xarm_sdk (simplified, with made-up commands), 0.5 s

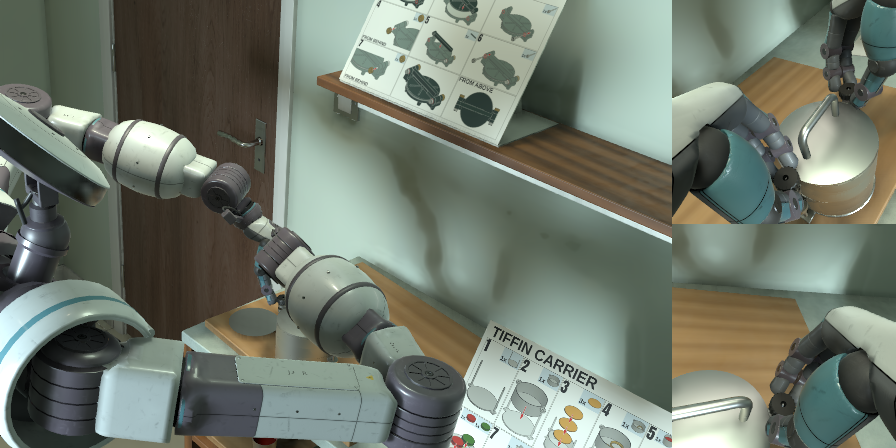R 695 -14 993, 12 21 -97, 87 -49 0, 21, tips 22 38 153, 34 80 155, 9 79 154. L 683 143 991, -14 -22 -96, -86 52 1, 21, tips 23 -38 152, 34 -81 155, 8 -77 153. Base. Camera -379 -1217 2075, 58 66 -47, 77 -63 7
right.set_servo_cartesian([694.8, -13.8, 992.9, 179.8, -14.2, 60.7])
right.set_gripper_position(151)
right.move_thumb(21.9, 38.0, 152.7)
right.move_index(33.5, 79.9, 154.7)
right.move_middle(8.9, 79.2, 154.0)
left.set_servo_cartesian([683.0, 143.0, 991.1, 179.7, -15.2, -121.0])
left.set_gripper_position(148)
left.move_thumb(23.2, -37.9, 152.5)
left.move_index(34.1, -81.0, 154.6)
left.move_middle(8.4, -77.2, 153.3)
base.move(0.0, 0.0, 0.0)

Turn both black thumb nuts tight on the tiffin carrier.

right.set_servo_cartesian([694.3, -15.4, 992.1, 180.2, -14.5, 108.0])
right.set_gripper_position(240)
right.move_thumb(21.1, 31.7, 152.8)
right.move_index(33.6, 85.5, 153.7)
right.move_middle(8.9, 84.3, 154.0)
left.set_servo_cartesian([680.9, 141.2, 991.5, 179.5, -14.9, -87.6])
left.set_gripper_position(205)
left.move_thumb(23.2, -33.9, 152.5)
left.move_index(33.4, -83.3, 153.6)
left.move_middle(8.4, -82.9, 153.5)
base.move(-0.1, 0.0, 0.0)
